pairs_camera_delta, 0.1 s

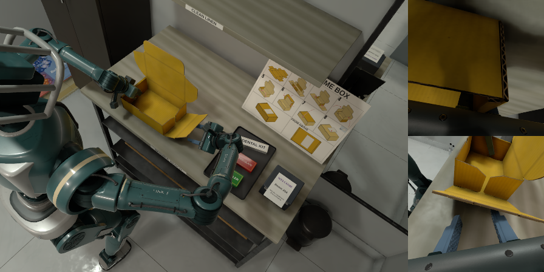R -41 -11 1208, -70 -19 69, 35 -93 11, 50. L -291 -192 1333, 30 7 95, -80 -53 29, 9. Base. Camera 1095, 9 -51 -85

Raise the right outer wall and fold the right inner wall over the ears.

R: position x=-3 y=-9 z=-1 rotation rx=+5.7 ry=+4.3 rz=-10.4 grip=+1 | L: position x=+0 y=+0 z=+0 rotation rx=+1.0 ry=-0.8 rz=+0.6 grip=-9
